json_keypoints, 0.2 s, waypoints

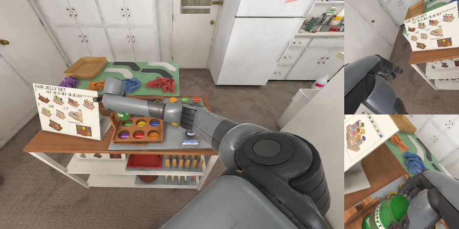R 736 -118 184, -1 -1 -100, 97 -23 0, 52, tips 17 12 124, 27 81 125, 6 81 125, -13 42 57. L 418 421 444, 0 0 -100, -100 0 0, 96, tips 17 13 122, 29 -106 123, 6 -107 125, -18 -107 121. Base. Head -35 46. Camera 118 -45 692, 57 -40 -72, -57 -82 0
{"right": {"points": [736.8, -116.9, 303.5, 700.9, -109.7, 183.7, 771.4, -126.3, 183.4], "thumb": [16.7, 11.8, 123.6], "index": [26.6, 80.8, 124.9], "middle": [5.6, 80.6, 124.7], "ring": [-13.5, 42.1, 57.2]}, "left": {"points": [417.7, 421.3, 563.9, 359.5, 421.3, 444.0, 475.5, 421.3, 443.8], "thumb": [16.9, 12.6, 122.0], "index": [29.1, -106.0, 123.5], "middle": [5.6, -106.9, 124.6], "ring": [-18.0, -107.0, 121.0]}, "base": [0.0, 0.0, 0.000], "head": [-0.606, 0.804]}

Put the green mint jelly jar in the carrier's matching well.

{"right": {"points": [735.1, -117.8, 295.3, 707.1, -111.2, 175.4, 762.9, -124.8, 175.3], "thumb": [18.8, 34.6, 120.5], "index": [25.7, 69.2, 123.7], "middle": [5.6, 70.1, 122.7], "ring": [-13.2, 41.3, 57.9]}, "left": {"points": [416.2, 421.0, 564.5, 358.1, 421.0, 444.5, 474.1, 421.0, 444.4]}, "base": [0.1, 0.0, 0.000], "head": [-0.605, 0.803]}
